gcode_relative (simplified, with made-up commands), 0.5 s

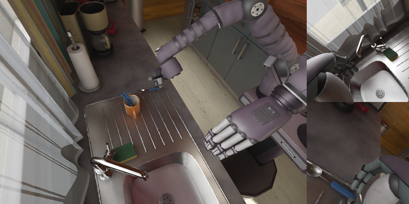R 580 -450 899, 0 2 -100, -10 -99 -2, 15, tips 16 29 138, 23 59 140, 6 59 139, -9 32 68, -22 32 61. L 593 16 1208, 0 0 -100, -100 0 0, 114, tips 15 24 137, 21 -109 141, 4 -109 141, -13 -110 136, -28 -111 118. Camera 860 102 1608, -24 -53 -82, -92 38 3

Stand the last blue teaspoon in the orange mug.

T1 G91 G1 X1.6 Y-0.7 Z-9.8 A0.0 B0.0 C0.0 S24.5
